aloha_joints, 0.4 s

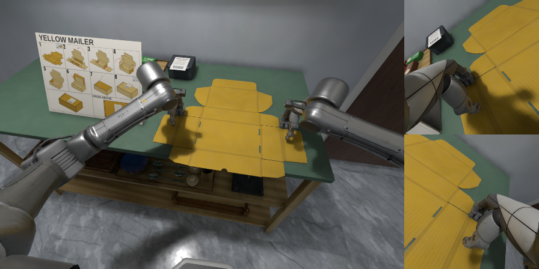R joints 46 56 -55 111 47 -75 67, 643 -244 23, -19 8 -98, 98 -5 -19, 54, tips 13 16 134, 25 86 135, 6 86 135, -11 86 131. L joints 40 36 -38 105 37 -89 50, 663 177 23, -19 -6 -98, -98 5 19, 54, tips 13 -16 134, 25 -85 135, 7 -87 135, -11 -86 131. Torso joints 627. Base. Camera 131 9 562, 64 8 -76, 12 -99 0
[0.703, 0.624, -0.665, 1.828, 0.653, -1.552, 0.881, 0.52, 0.013, -0.016, 0.134, 0.025, -0.085, 0.135, 0.007, -0.087, 0.135, -0.011, -0.086, 0.131, 0.803, 0.977, -0.954, 1.943, 0.823, -1.313, 1.162, 0.52, 0.013, 0.016, 0.134, 0.025, 0.086, 0.135, 0.006, 0.086, 0.135, -0.011, 0.086, 0.131, 0.627, 0.000, 0.000, 0.000]

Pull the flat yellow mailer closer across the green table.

[0.708, 0.631, -0.652, 1.849, 0.682, -1.588, 0.886, 0.51, 0.013, -0.016, 0.134, 0.025, -0.085, 0.135, 0.006, -0.084, 0.136, -0.011, -0.086, 0.131, 0.812, 0.990, -0.942, 1.963, 0.857, -1.337, 1.163, 0.52, 0.013, 0.016, 0.134, 0.025, 0.086, 0.135, 0.006, 0.086, 0.135, -0.011, 0.087, 0.131, 0.627, 0.000, 0.000, 0.000]
